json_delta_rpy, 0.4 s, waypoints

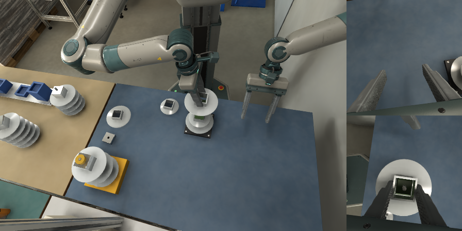R 505 -51 244, 6 25 -97, 96 -26 0, 48. L 572 159 180, 48 -13 -87, -25 -97 0, 80. Camera 909 -105 875, -47 -8 -88, 2 100 -10

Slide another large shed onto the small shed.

{"right": {"position": {"x": 0.2, "y": -1.3, "z": -26.7}, "rotation": {"roll": 0.1, "pitch": -0.1, "yaw": 0.0}, "grip": 0.29}, "left": {"position": {"x": 0.1, "y": -0.1, "z": 0.0}, "rotation": {"roll": 0.0, "pitch": 0.1, "yaw": 0.0}}}
